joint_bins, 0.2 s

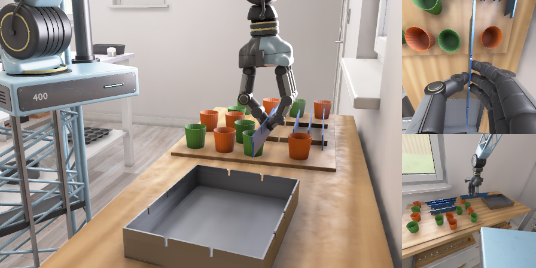R joints -23 26 4 116 -4 33 5, 602 263 127, 9 4 -100, 91 41 9, 0, tips 0 -10 175, 30 10 177, 0 10 177, -30 10 178. Torso joints 544. Camera 1111 -466 356, -67 68 -29, 71 70 0

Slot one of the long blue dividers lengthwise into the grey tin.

145 129 129 127 131 128 112 0 128 128 128 128 128 128 128 128 128 128 128 128 128
